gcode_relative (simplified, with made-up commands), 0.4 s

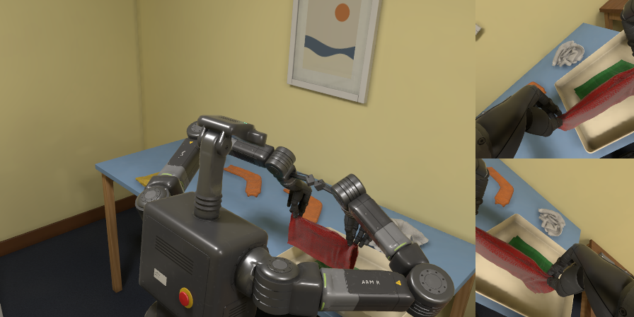R 462 -167 986, -6 0 -100, 100 -1 -6, 0, tips 15 35 124, 21 50 126, 5 49 125, -13 47 122, -27 49 109. L 464 37 988, -6 0 -100, -100 1 6, 1, tips 15 -36 125, 21 -52 126, 3 -52 126, -13 -47 122, -28 -49 109. Base. Camera -583 -713 1721, 65 64 -40, 71 -70 3

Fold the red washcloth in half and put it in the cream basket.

T1 G91 G1 X-22.3 Y-53.6 Z-6.6 A0.0 B2.6 C0.0 S0.0
T2 G91 G1 X-21.9 Y-53.9 Z-6.5 A0.2 B2.2 C0.0 S0.0
